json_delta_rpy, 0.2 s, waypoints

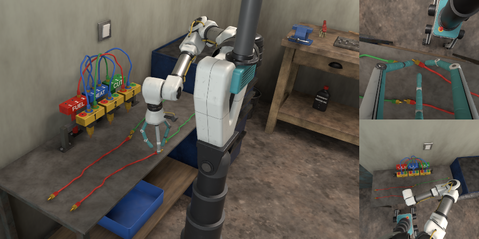R 315 -162 34, -4 -11 -99, 34 93 -12, 39, tips 0 -26 199, 23 13 199, -23 13 199. Base. Camera -289 876 929, 38 -76 -53, -87 -49 8

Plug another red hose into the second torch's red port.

{"arm": {"position": {"x": -1.5, "y": 0.4, "z": -15.0}, "rotation": {"roll": 0.1, "pitch": -0.1, "yaw": 0.5}, "thumb": {"thumb_x": 0.0, "thumb_y": 0.2, "thumb_z": -0.3}, "index": {"index_x": 0.2, "index_y": 0.0, "index_z": 0.0}, "middle": {"middle_x": 0.3, "middle_y": 0.2, "middle_z": 0.0}}, "base": {"forward": 0.0, "left": -0.1, "turn_left": 0.0}}
